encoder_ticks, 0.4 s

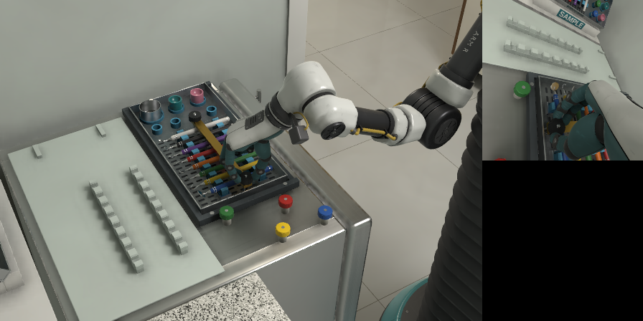R joints 27 3 96 -18 -88 31, 551 -308 53, 3 -1 -100, 81 -58 3, 17, tips 14 29 124, 24 61 126, 7 61 125, -10 41 57, -21 40 52. Torso joints 344. Base. Camera 1054 452 901, -41 -63 -67, -83 55 -1
2356,2080,3140,1838,1051,2398,17,14,29,124,24,61,126,7,61,125,-10,41,57,-21,40,52,344,0,0,2048

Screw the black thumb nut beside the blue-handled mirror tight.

2492,2002,2870,1557,888,2896,2,19,47,119,22,52,123,6,54,122,-10,43,56,-21,41,51,344,0,0,2048
